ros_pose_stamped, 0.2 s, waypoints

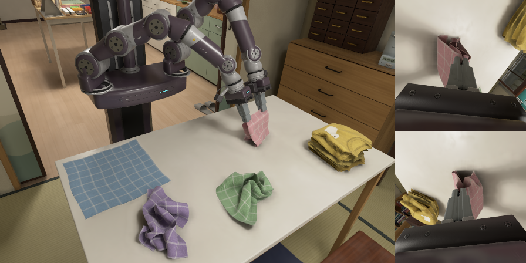R 495 256 890, 38 25 -89, -88 -18 -43, 2. L 470 365 891, 43 6 -90, 88 19 44, 3. Base. Camera 1132 -415 1420, -68 47 -56, 55 84 4
right_pose: {position: {x: 0.4955, y: 0.2560, z: 0.8895}, orientation: {x: -0.765, y: 0.600, z: -0.074, w: 0.223}}
right_gripper: {position: 0.0024}
left_pose: {position: {x: 0.4703, y: 0.3652, z: 0.8912}, orientation: {x: 0.616, y: 0.755, z: 0.166, w: 0.153}}
left_gripper: {position: 0.0035}
base: {forward: 0.0000, left: 0.0000, turn_left: 0.000}

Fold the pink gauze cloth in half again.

right_pose: {position: {x: 0.4794, y: 0.2502, z: 0.8735}, orientation: {x: -0.767, y: 0.602, z: -0.066, w: 0.213}}
right_gripper: {position: 0.0000}
left_pose: {position: {x: 0.4531, y: 0.3614, z: 0.8752}, orientation: {x: 0.617, y: 0.757, z: 0.156, w: 0.145}}
left_gripper: {position: 0.0056}
